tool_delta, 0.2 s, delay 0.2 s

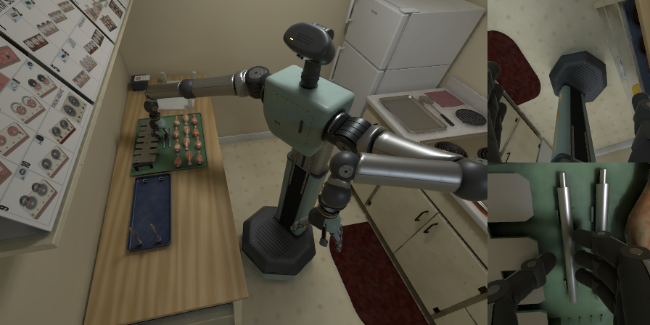R -490 1073 1192, 6 100 1, 98 -6 19, 17, tips 0 -22 145, 23 12 147, 0 13 146, -23 13 146. L 249 774 390, 0 100 0, -94 1 33, 126, tips 0 76 145, 23 -74 147, 0 -74 147, -23 -74 147. Base. Camera 1106, 1 74 68, 100 -1 0

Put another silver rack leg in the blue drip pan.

R500505507500500500502t500498500i500500500m500500500r500500500 L500500500 B500500500
